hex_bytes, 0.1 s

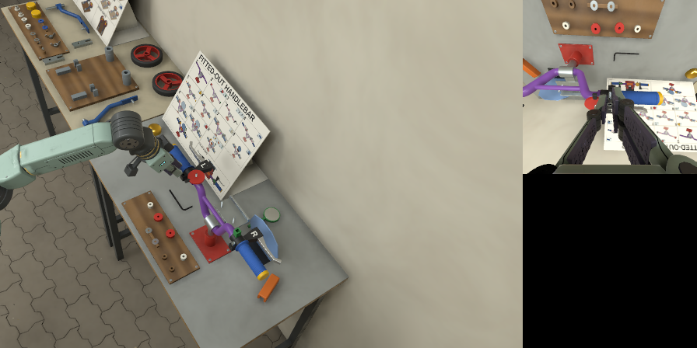R -98 1009 790, 39 88 28, -60 1 80, 8. Base. Camera 1263, 11 78 62, 99 -14 0

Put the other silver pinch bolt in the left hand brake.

7D481382C8087F8813FFF800800800
